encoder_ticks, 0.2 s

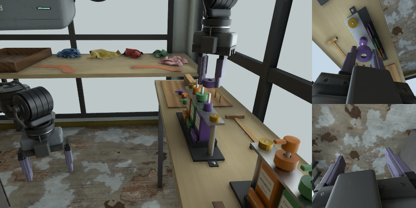R joints 7 -5 -37 91 0 -99 38, 391 24 750, 0 0 -100, 0 -100 0, 94. L joints 122 -4 132 95 48 29 124, 496 456 999, 0 0 -100, -83 -56 0, 35. Torso joints 420. Base. Camera 938 128 1163, -85 34 -40, 37 93 1
2125,1989,1625,3078,2045,920,2477,94,3439,2004,3550,3130,2598,2375,3464,35,420,0,0,2048

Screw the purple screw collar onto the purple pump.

2125,1989,1625,3079,2045,920,2477,94,3433,2008,3553,3127,2593,2370,3472,30,420,0,0,2048
